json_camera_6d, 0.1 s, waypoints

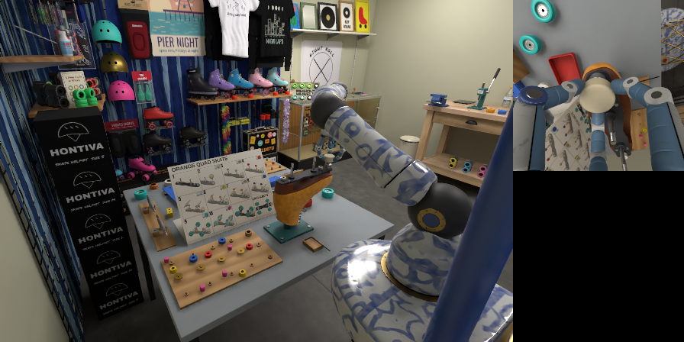R 294 -57 1089, -1 92 40, -25 38 -89, 36, tips 0 -27 146, 22 13 146, -24 13 146. Base. Camera 1424, 0 -92 -40
{"arm": {"position": [0.294, -0.057, 1.089], "rotation": [0.968, 0.105, -0.227, -0.250, 0.384, -0.889], "gripper": 0.036, "thumb": [0.000, -0.027, 0.146], "index": [0.022, 0.013, 0.146], "middle": [-0.024, 0.013, 0.146]}, "base": [0.000, 0.000, 0.000]}

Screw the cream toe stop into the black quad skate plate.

{"arm": {"position": [0.295, -0.056, 1.090], "rotation": [0.970, 0.102, -0.219, -0.242, 0.382, -0.892], "gripper": 0.022, "thumb": [0.000, -0.014, 0.142], "index": [0.008, 0.004, 0.140], "middle": [-0.010, 0.003, 0.140]}, "base": [0.000, 0.000, 0.000]}
